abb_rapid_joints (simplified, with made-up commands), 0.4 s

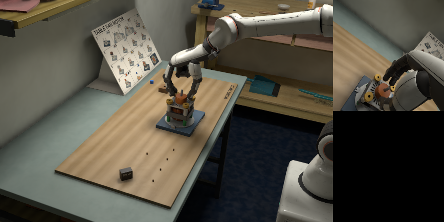R joints 8 -7 113 -4 41 -23, 601 -42 147, 3 -2 -100, 100 -1 3, 42, tips 21 35 177, 34 99 178, 9 98 178, -14 59 86, -31 56 79. Torso joints 335. Base. Camera 213 1103 766, 31 -81 -50, -92 -38 4
MoveAbsJ [8.2,-6.7,113.0,-3.6,40.8,-22.6], v10, fine, tool0;
g_MoveTo 42.5;
Set_thumb [21.1,34.6,176.5];
Set_index [34.2,98.9,178.3];
Set_middle [8.6,97.9,177.5];
Set_ring [-13.9,58.7,86.4];
Set_little [-30.7,55.6,79.0];
Set_torso [335.2];
Set_base [0.0,0.0,0.0];

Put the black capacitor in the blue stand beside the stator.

MoveAbsJ [5.5,-6.8,110.8,-3.3,43.6,-24.7], v100, fine, tool0;
g_MoveTo 44.7;
Set_thumb [21.0,33.4,176.5];
Set_index [33.3,99.8,178.3];
Set_middle [8.6,98.8,177.5];
Set_ring [-14.3,58.4,91.3];
Set_little [-30.2,55.2,84.0];
Set_base [0.0,-0.1,0.0];
